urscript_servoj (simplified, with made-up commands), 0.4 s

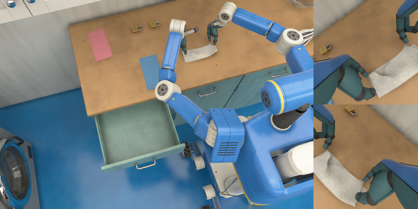R joints 78 26 -66 57 82 -80 43, 644 -8 899, -53 11 -84, 85 9 -52, 21, tips 15 22 124, 15 71 125, 7 44 74. L joints 57 35 -34 70 61 -96 35, 637 160 897, -52 -15 -84, -85 3 52, 21, tips 15 -22 125, 15 -72 126, 6 -43 74. Torso joints 579. Base. Camera -118 545 2302, 33 -10 -94, -29 -96 0
right: servoj([1.3558, 0.4545, -1.1462, 0.9936, 1.4342, -1.3945, 0.7591])
right: rq_move(201)
right: set_thumb([0.015, 0.022, 0.124])
right: set_index([0.015, 0.071, 0.125])
right: set_middle([0.007, 0.044, 0.074])
left: servoj([0.9976, 0.6130, -0.5961, 1.2176, 1.0713, -1.6669, 0.6069])
left: rq_move(200)
left: set_thumb([0.015, -0.022, 0.125])
left: set_index([0.015, -0.072, 0.126])
left: set_middle([0.006, -0.043, 0.074])
set_torso([0.579])
set_base([0.000, 0.000, 0.0000])

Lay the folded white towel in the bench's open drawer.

right: servoj([1.3375, 0.5518, -1.1476, 1.2053, 1.3276, -1.3002, 0.8758])
left: servoj([0.9449, 0.6666, -0.5708, 1.3857, 1.0123, -1.5917, 0.6583])
left: rq_move(201)
set_base([0.000, 0.000, -0.0003])
